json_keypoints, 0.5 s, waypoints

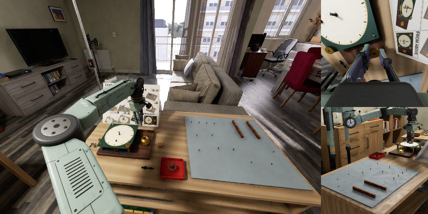R 814 18 131, 0 -1 -100, 84 -55 0, 24. Base. Camera 243 -14 605, 82 -13 -56, -16 -99 0
{"arm": {"points": [814.3, 18.9, 251.1, 795.5, 29.7, 131.1, 832.3, 5.6, 131.2]}, "base": [0.0, 0.0, 0.000]}

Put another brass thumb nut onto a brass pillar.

{"arm": {"points": [854.2, 141.6, 273.5, 837.8, 133.6, 153.5, 870.5, 149.6, 153.5]}, "base": [0.1, 0.0, 0.000]}
